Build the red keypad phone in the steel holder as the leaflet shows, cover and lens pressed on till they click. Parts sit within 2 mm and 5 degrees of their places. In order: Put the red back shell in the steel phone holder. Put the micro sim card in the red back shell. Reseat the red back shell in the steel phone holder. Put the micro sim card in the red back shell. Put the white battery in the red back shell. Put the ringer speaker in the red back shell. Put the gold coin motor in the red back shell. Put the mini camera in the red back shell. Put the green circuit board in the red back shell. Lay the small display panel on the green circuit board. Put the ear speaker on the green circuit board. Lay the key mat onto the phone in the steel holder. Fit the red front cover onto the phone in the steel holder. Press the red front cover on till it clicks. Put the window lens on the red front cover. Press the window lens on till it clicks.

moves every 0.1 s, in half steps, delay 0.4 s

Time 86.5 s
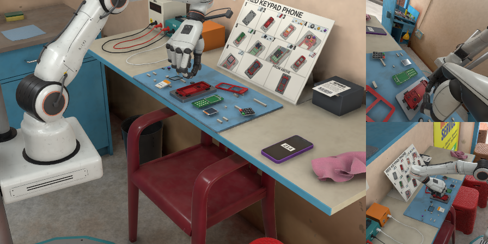C529 R504684647504600494443497418000t524552655i526580657m509562601r486557590l470556581e445599610

R480512469500532500500
R482524473500528500500
R491530483500516502500
R497528494
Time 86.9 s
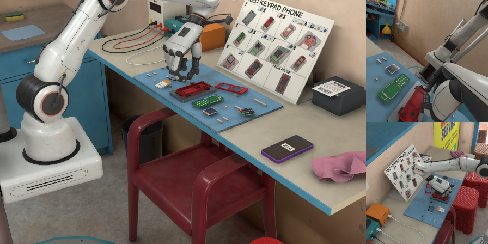C529 R500684641502600492423497436000t524552655i526580657m509562601r486557590l470556581e445595605

R498518498500500500500
hold
hold
hold
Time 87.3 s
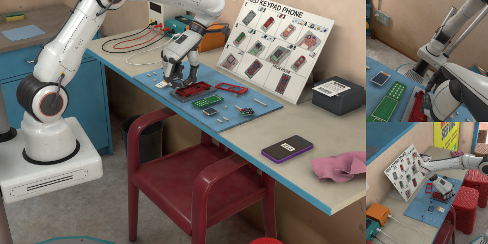C529 R497690636501600492414496450000t524552655i526580657m509562601r486557590l470556581e446595603

R500500498
R500502498
R500502498
hold
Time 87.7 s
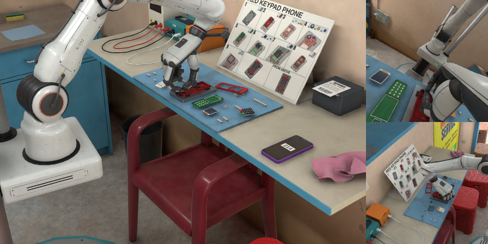C529 R497691637501600492414496450000t524552655i526580657m509562601r486557590l470556581e446595603

hold
hold
R498498498
R498498498500502500500
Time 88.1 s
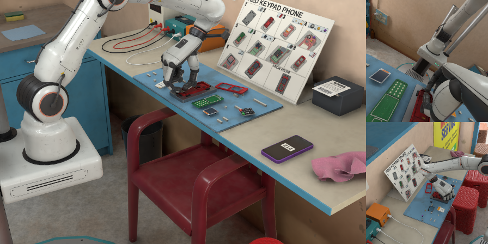C529 R497692637501600492414496450000t524552655i526580657m509562601r486557590l470556581e446595603

hold
R500500498
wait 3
Rt500501500i500499500
Rt500501500i500499500
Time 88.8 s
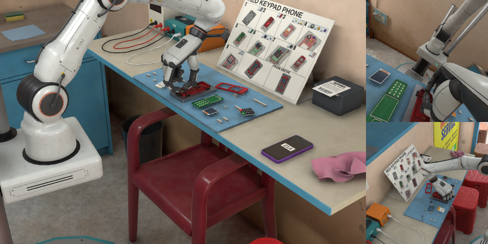C529 R497692637501600491413496450000t524552655i526580657m509562601r486557590l470556581e446595603

Rt500499500i500501500
Rt500498500i500502500
Rt500497500i500503500
Ri499503500
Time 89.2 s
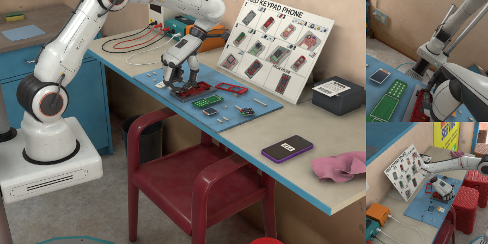C529 R497692637501600491413496450000t524552655i526580657m509561601r486557590l470556581e446595603

Ri499503500
Rm500500501r500500501l500500501
R500494498m500500503r500500502l500499502
R500486498r500500502
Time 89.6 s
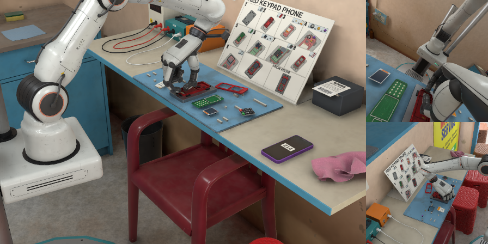C529 R497692637501600491413496450001t524550655i526582657m509561601r486557590l470556581e446595603

R500474498m499500503r500500502l501500502
R500460498i500499500l501500501
R498462498
R497482496m500501501
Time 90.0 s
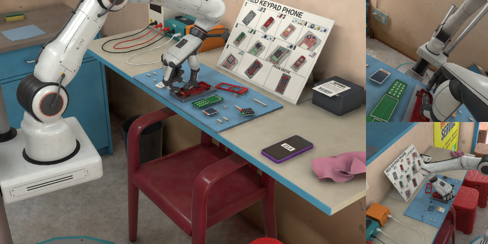C529 R497691637501600491413496451002t524549655i525585657m509561603r486557592l469555583e446595603

Rt500500499
R500500498
hold
R494496503502498500500t500495500i499505499
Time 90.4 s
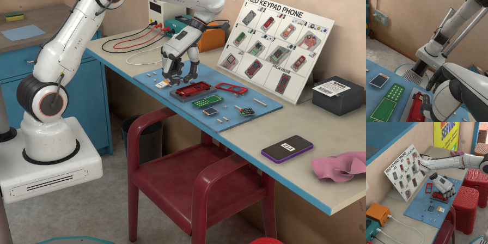C529 R497684637501600492413497450002t524549655i525584657m509561605r486557593l470556584e444593602

R486494513504496497500t500489500i499511499
R471494530507494493500t499484502i498515499
R454496548510492488500t499487503i498512501
R442498560513490485500t499493501
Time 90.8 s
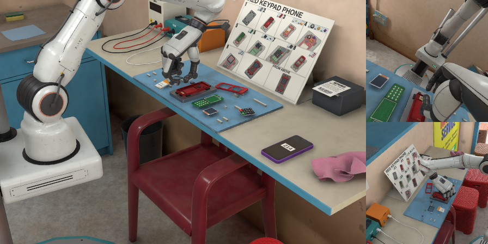C529 R496685637501600492413497450004t524548654i525585657m509562606r486557593l470556584e444593602

R439496565515488483500t500498499
R446504557513490485500
R456518545510492490500
R473528530509494494500
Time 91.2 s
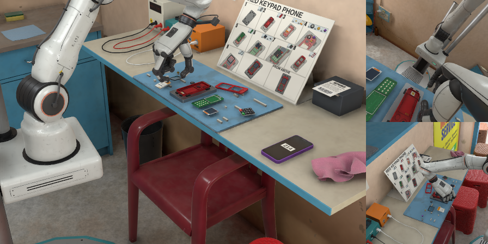C529 R488684648509600499417507445028t523532657i523601657m509562606r486557593l470556584e436589602

R488528511
R498520498
hold
hold
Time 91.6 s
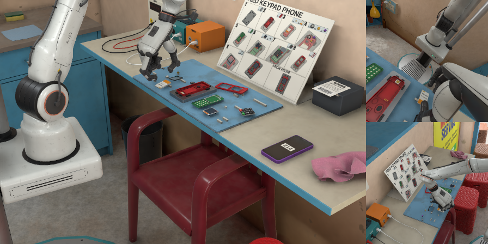C529 R479688659518598506422518441029t523532655i523602657m509562606r486557593l470556584e429586603

hold
hold
hold
R501498496
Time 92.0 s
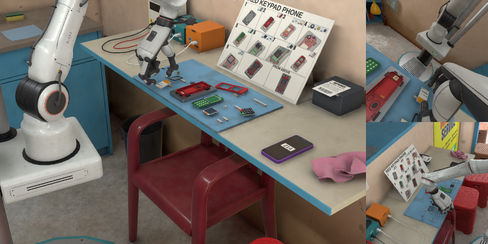C529 R479691659518598507422519441029t523532655i523602657m509562606r486557593l470556584e429586603

hold
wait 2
R500506498
R502516500
R502518500
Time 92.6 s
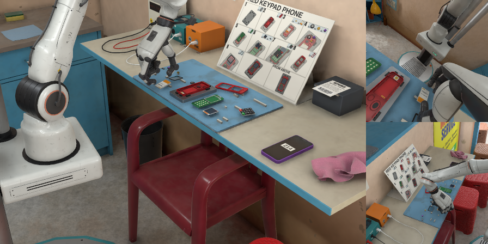C529 R479691659518598508422519441029t523532655i523602657m509562606r486557593l470556584e429586603

R502514498500500498500
R502510498
R502508498500500500500
hold
hold
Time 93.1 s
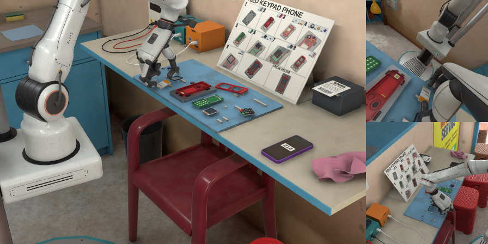C529 R480694659518598507422519441029t523532655i523602657m509562606r486557593l470556584e430587604

Rt501506499i501498499
Rt501508499i501495499
hold
Rt499500500i500499500
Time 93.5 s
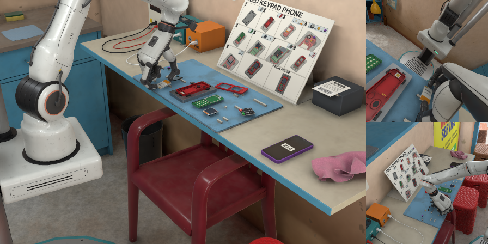C529 R480696659518598507422519440029t523532655i523602657m509562606r486557593l470556584e430587605

Rt500502499i500497499m500500498r500500499l500500499
Rt500504498i500495498m500499495r500500496l500500496
Rl501501496
Rt501505498i501495498m500500495r500500496l501501496
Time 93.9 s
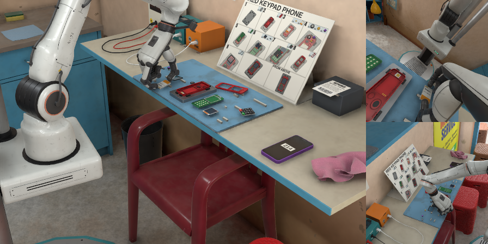C529 R480696659518598507422519440024t524536655i524600657m509562606r486557593l470556584e430587605

Rm500500495r500500496l501501496
Rt500505499m500500496r500500496
Rm500500496r500501496l500501497
Rm500500496r499501496l500501497
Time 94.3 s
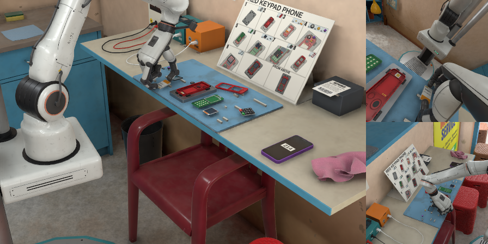C529 R480696659518598507422519440024t524535655i523600657m509561601r486557590l470556580e430587605

R500492498m500500496r499501496l500501497
R500484498m500501496r499501497l500501497
R498468498
R499454496500498500500m500502498r500502498l500501499
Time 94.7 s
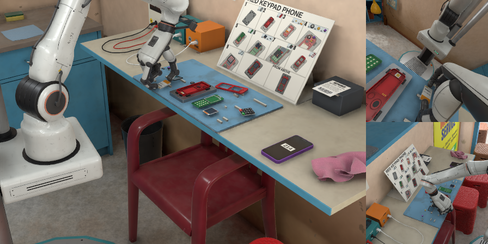C529 R480696659518598507422519440024t524535655i524599656m509562595r486558584l470557576e430587605

R503456495498484500500
R509466492494472501500
R508480490492464500500m500500499r499502499
R508488490492462500500
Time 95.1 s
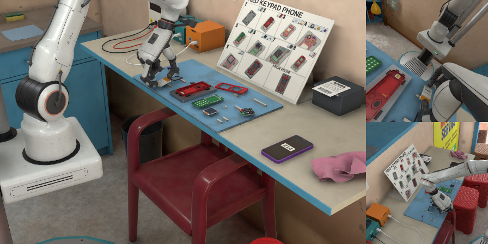C529 R480691659518598507422519440024t524535655i524599656m509563591r486559581l469559573e429586603

R508494490492464500500
R511498492492464500500
R508500490492464500500
R508500490492464500500
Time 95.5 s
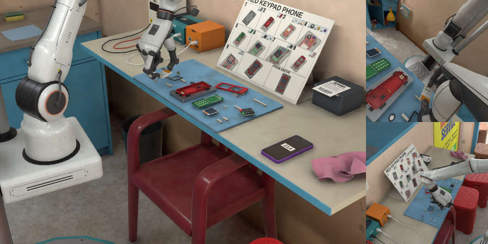C529 R481684658516598508437516424025t524535655i524599656m509564589r485561580l469559572e427585604

R510498490494464499500
R510498490494462499500
R508498490494464499500
R508498490496464499500
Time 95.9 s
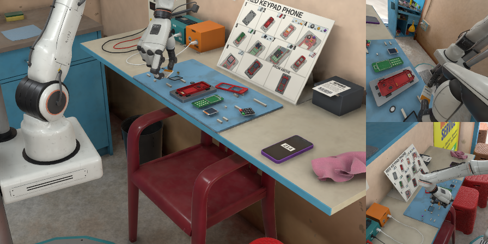C529 R484684656514599507460512409025t524535655i524599656m509564589r485561579l469559572e426585604

R508498490496464499500
R508498490496464499500
R511496492496466499500
R508498490496466499500
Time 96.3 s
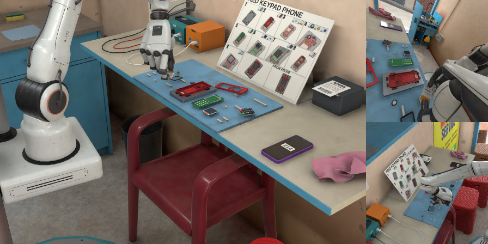C529 R486684655512599506488508401025t524535655i524599656m509564589r485561579l469559572e423584603

R510498490496464499500
R508498490496464501500
R508496490496464501500
R508498490496462499500
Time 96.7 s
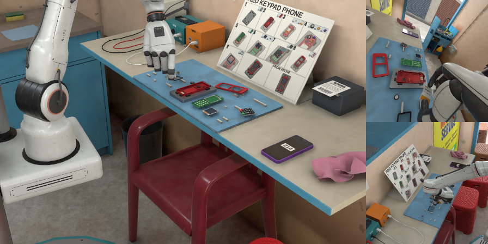C529 R488684653510599506516504401025t524535655i524599656m509564589r485561579l469559572e420581600

R508498490498464498500
R508498490498466500500
R505496493498480500500
R501496496500494498500
